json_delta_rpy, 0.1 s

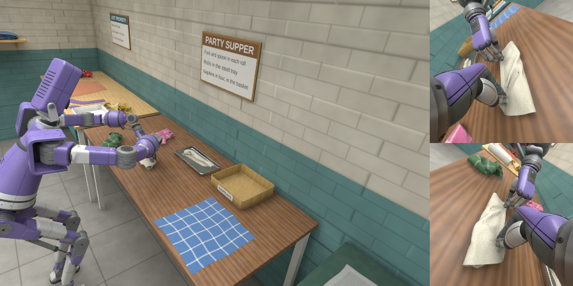R 605 -65 32, 5 0 -100, 22 97 2, 0, tips 13 38 125, 17 50 125, 4 48 126, -13 47 121. L 618 80 29, 6 0 -100, -22 98 -2, 0, tips 12 -39 125, 17 -51 125, 4 -49 127, -13 -47 121. Base. Camera -12 -1414 937, 57 68 -46, 79 -61 7

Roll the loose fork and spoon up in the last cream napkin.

{"right": {"position": {"x": 1.9, "y": 0.3, "z": -2.0}, "rotation": {"roll": 0.0, "pitch": 0.5, "yaw": -0.5}}, "left": {"position": {"x": 0.8, "y": -0.5, "z": -1.1}, "rotation": {"roll": -0.5, "pitch": 0.5, "yaw": -0.1}, "grip": 0.01}}
